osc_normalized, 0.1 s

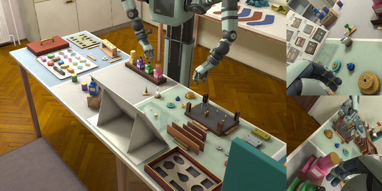R 373 60 120, -1 3 -100, 43 90 2, 24, tips 13 21 105, 20 57 106, 6 58 105, -8 34 56. L 420 413 112, -1 0 -100, -81 59 1, 25, tips 13 -20 104, 20 -59 106, 5 -58 105, -8 -34 55. Base. Camera 1724 953 942, -68 -47 -56, -57 82 0

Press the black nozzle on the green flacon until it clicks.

[-0.002, -0.010, -0.005, 0.095, 0.011, 0.000, 0.41, 0.000, 0.000, 0.000, 0.000, 0.000, 0.000, 0.000, 0.000, 0.000, 0.000, 0.000, 0.000, 0.000, 0.000, 0.000, 0.000, 0.000, 0.000, 0.38, 0.000, 0.000, 0.000, 0.000, 0.000, 0.000, 0.000, 0.000, 0.000, 0.000, 0.000, 0.000, 0.000, 0.000, 0.000]
